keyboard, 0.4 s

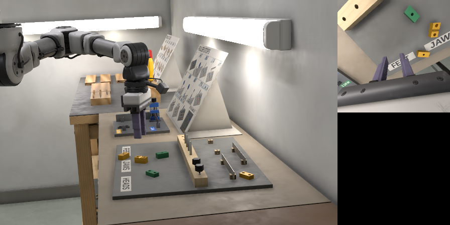R -99 341 1346, 0 100 0, -26 0 -97, 30. Base. Camera 404, -1 21 98, 100 5 0

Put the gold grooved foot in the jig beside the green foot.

> d6 f4 s85 e7
